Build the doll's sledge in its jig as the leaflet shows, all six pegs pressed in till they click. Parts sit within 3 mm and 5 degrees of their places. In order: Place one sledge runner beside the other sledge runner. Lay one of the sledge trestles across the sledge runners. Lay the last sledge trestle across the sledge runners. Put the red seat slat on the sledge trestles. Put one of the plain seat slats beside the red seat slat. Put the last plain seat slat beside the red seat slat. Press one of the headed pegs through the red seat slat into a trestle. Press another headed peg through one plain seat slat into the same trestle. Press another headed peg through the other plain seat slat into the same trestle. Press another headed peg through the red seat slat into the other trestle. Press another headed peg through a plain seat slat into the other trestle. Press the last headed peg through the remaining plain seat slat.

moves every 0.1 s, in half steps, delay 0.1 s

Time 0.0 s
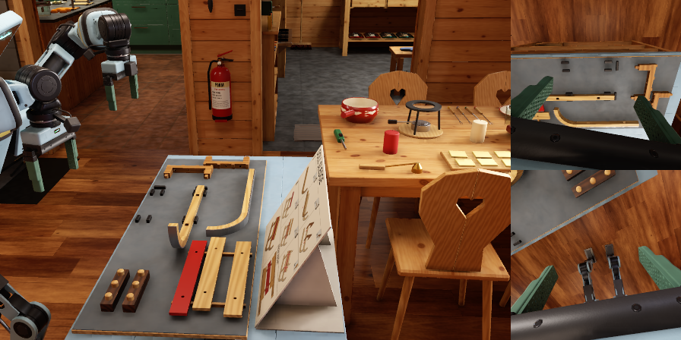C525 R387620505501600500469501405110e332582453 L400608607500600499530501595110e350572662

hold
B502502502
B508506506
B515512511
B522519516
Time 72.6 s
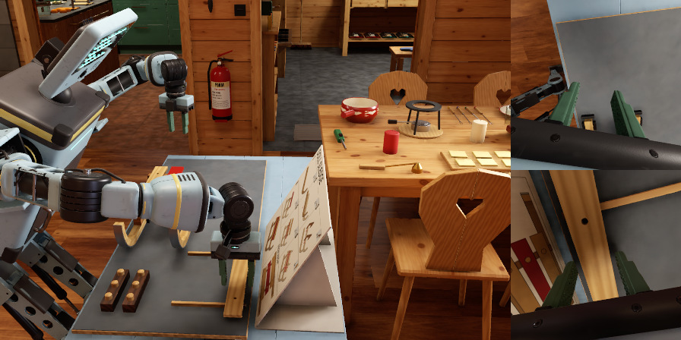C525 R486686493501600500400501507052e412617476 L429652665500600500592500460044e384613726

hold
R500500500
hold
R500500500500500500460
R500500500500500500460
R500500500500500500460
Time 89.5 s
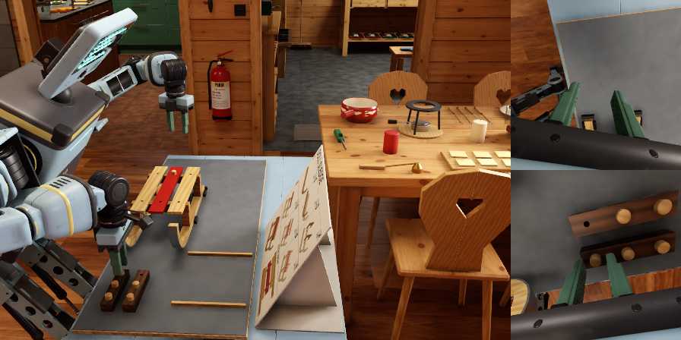C525 R415681502500600500493500400028e365622444 L429652665500600500592500460044e384613726

hold
hold
R500500500500500500472
hold
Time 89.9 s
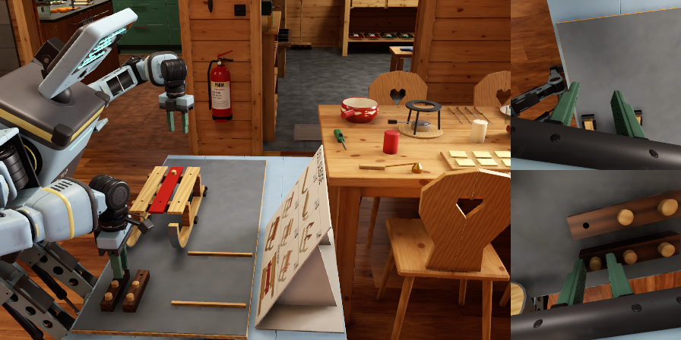C525 R415682502500600500494500400028e365622444 L429652665500600500592500460044e384613726

hold
hold
hold
R500484500
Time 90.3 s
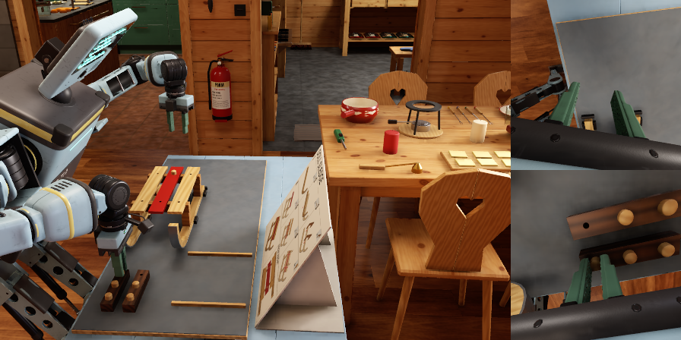C525 R415682502500600500494500400014e365622444 L429652665500600500592500460044e384613726

R500462500
R503436506
R507414515
R516410541500500500500e546456516
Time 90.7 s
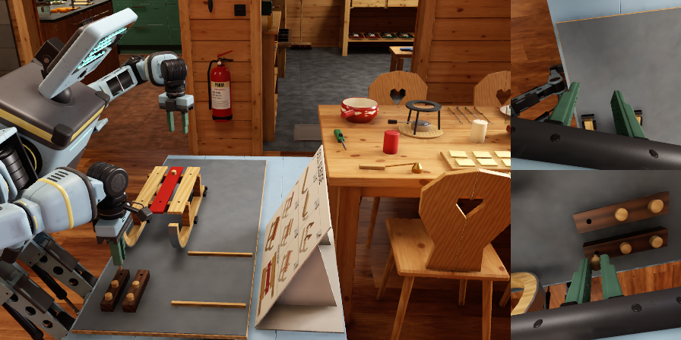C525 R416669504501600500493500400014e367619444 L429652665500600500592500460044e384613726

R522420568
R528442590
R533466605
R536482611e605456571
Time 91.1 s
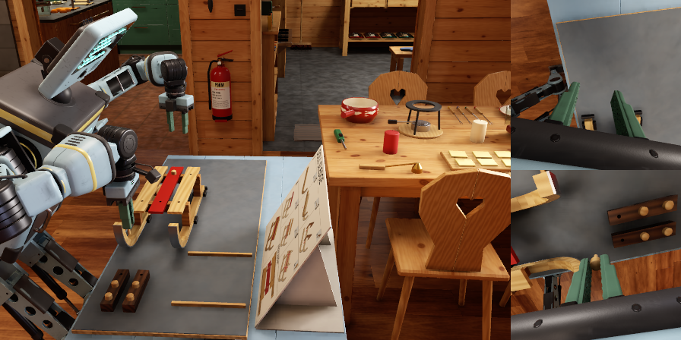C525 R422656522501600500493500400014e386608454 L429652665500600500592500460044e384613726

R536492613e597462578
R534494611e590470586
R534496613e583474593
R536496613
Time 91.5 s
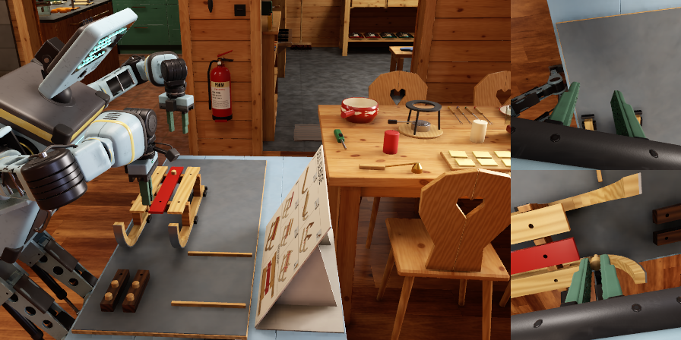C525 R429654547500600500493500400014e406600473 L429652665500600500592500460044e384613726

R536496613
R536494613
R536496613e548488606
R536496613e538488607
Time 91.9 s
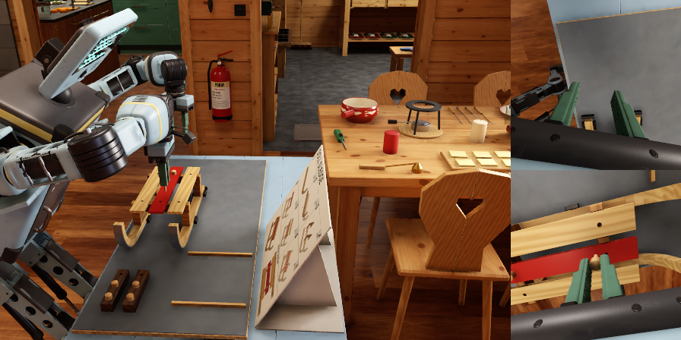C525 R436653572500600500493500400014e419598497 L429652665500600500592500460044e384613726

R538494611
R535496605
R533498597
R530502586
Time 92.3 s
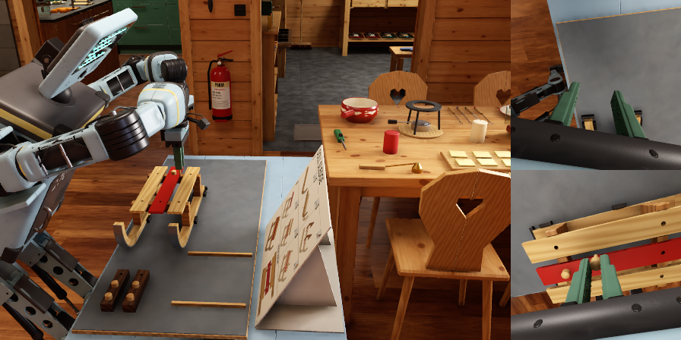C525 R443652595500600500493500400014e424598521 L429652665500600500592500460044e384613726

R524508570
R518520547502500498500
R510532521
R505528506
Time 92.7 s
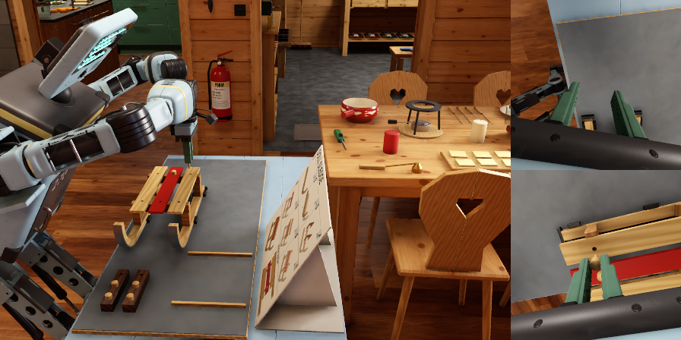C525 R446656606501600500493500400014e425601532 L429652665500600500592500460044e384613726

hold
hold
hold
R502502500
R502504498
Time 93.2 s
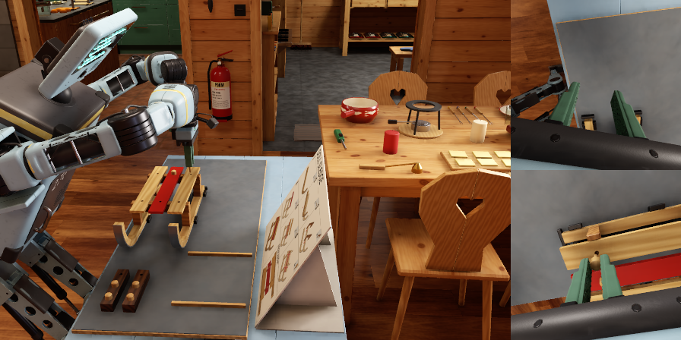C525 R447658606501600501493501400014e425602532 L429652665500600500592500460044e384613726

R502508496
R502510496
R500510500e500500500
R500510502e500500502
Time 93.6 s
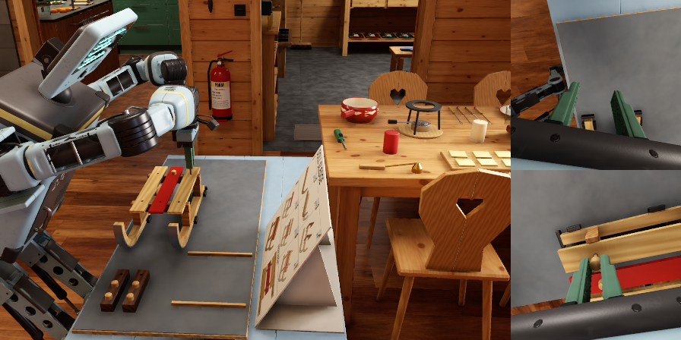C525 R447660605501600501493501400014e425603531 L429652665500600500592500460044e384613726

R500512500e500500500
R500512500
R500512498
hold
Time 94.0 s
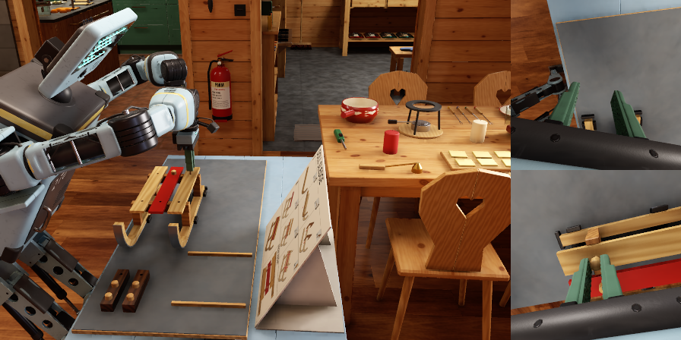C525 R447661606501600501493501400014e425603532 L429652665500600500592500460044e384613726

hold
hold
R500512500
R500520500
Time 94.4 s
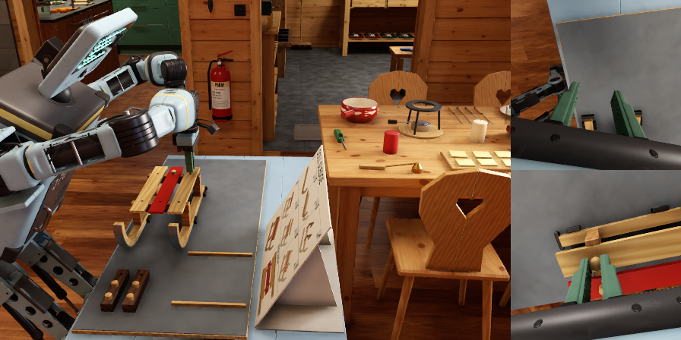C525 R447662606501600501493501400014e425604531 L429652665500600500592500460044e384613726

R500524500
R500528500
hold
hold
